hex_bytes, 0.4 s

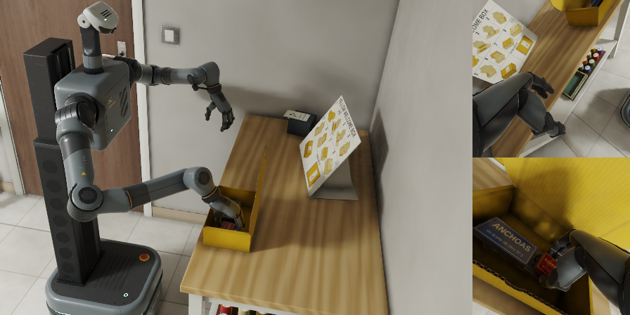R 34 1054 1246, 0 100 0, 99 0 -17, 40, tips 17 16 124, 26 73 125, 6 71 125, -15 70 121. L -33 952 1802, -21 97 13, -82 -25 51, 69, tips 17 -4 124, 27 -89 125, 6 -89 125, -16 -89 121. Base. Camera 1870, 3 53 85, 100 -6 0

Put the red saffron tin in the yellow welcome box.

7FA7FF81D8008008009EB7E971882680C88E82080084E81780182480480080080080080080048B800800800800800800800800800800800800800800800
